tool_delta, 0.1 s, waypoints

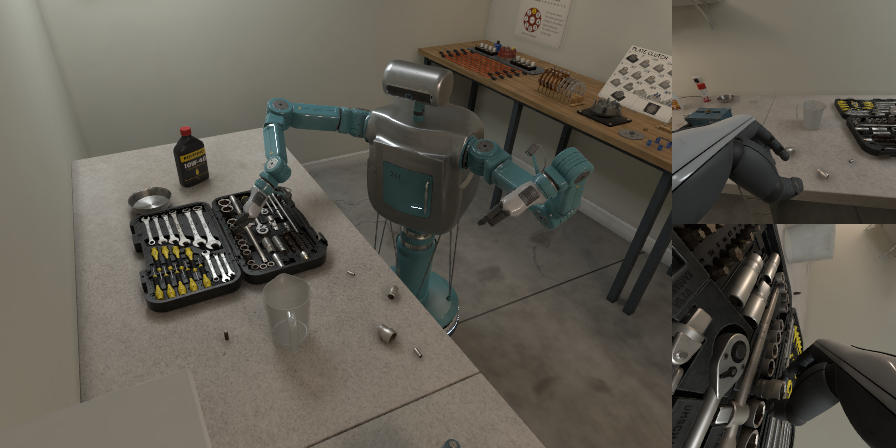R -311 893 1261, -67 74 3, -9 -5 -99, 13, tips 16 28 124, 16 66 125, 6 45 62. L 376 664 979, -47 79 40, 64 0 77, 17, tips 15 -24 124, 15 -70 126, 7 -43 74. Base. Camera 1807, 0 57 82, 100 -1 0

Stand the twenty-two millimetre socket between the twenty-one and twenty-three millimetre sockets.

R503500503500500499487t501514497i501486496m500500501 L500499500500499500499t500500500i500501500m500500500 B500500500
